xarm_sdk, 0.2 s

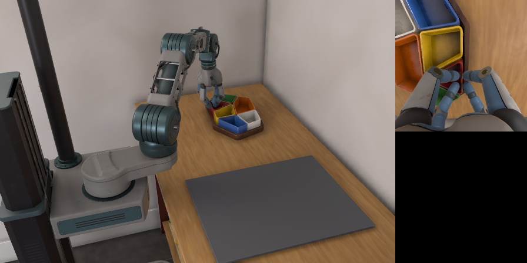R 508 440 63, 5 1 -100, -64 77 -2, 18, tips 0 -18 156, 18 0 156, 0 19 156, -19 0 157. Base. Camera 108 -991 834, 20 83 -52, 97 -25 -4
arm.set_servo_cartesian([508.0, 440.2, 62.5, -178.6, 2.4, -140.2])
arm.set_gripper_position(96)
arm.move_thumb(0.0, -18.3, 156.0)
arm.move_index(18.4, 0.0, 156.4)
arm.move_middle(0.0, 18.8, 156.4)
arm.move_ring(-18.6, 0.0, 156.7)
base.move(0.0, 0.0, 0.0)

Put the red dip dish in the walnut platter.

arm.set_servo_cartesian([504.9, 438.1, 88.4, -178.6, 2.3, -140.2])
arm.set_gripper_position(200)
arm.move_thumb(0.0, -32.9, 157.5)
arm.move_index(32.9, 0.0, 157.3)
arm.move_middle(0.0, 33.3, 157.4)
arm.move_ring(-33.1, 0.0, 157.6)
base.move(0.1, 0.0, 0.0)
